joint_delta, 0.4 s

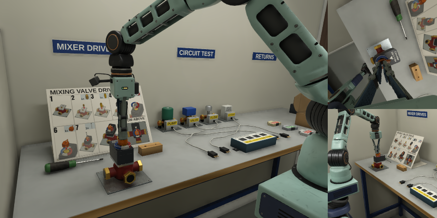R joints -49 36 -22 82 14 65 126, 493 314 162, 0 0 -100, 98 -20 0, 7. Torso joints 395. Base. Camera -137 567 401, 82 -53 -23, -54 -84 3

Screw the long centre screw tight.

R498500495498504504534515 B500500500
